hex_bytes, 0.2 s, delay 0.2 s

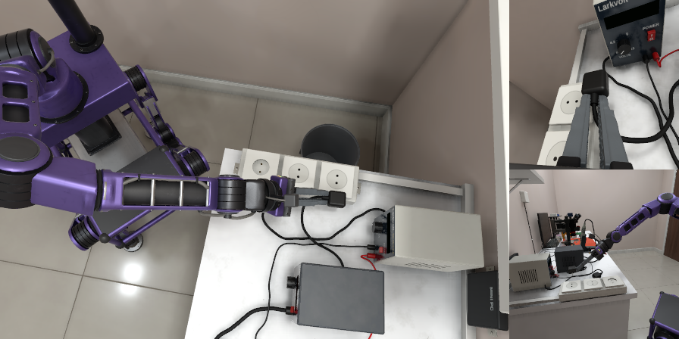R 154 836 217, 84 53 11, -13 41 -90, 9. Camera 934, 0 95 32, 100 0 0

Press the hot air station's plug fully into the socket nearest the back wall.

7EC76283277C7C5838FED
